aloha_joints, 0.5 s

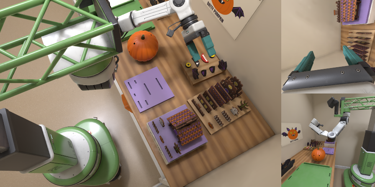R joints -69 57 72 107 -116 -77 -39, 740 -47 389, 4 -90 -43, -9 42 -90, 94. Torso joints 569. Base. Camera 331 -334 1076, 16 33 -93, 90 -43 0
[-1.206, 0.999, 1.253, 1.868, -2.018, -1.349, -0.677, 1.00, 0.569, 0.000, 0.000, 0.000]

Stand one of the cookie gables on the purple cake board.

[-1.167, 0.983, 1.275, 1.794, -1.989, -1.336, -0.672, 0.57, 0.569, 0.000, 0.000, 0.000]
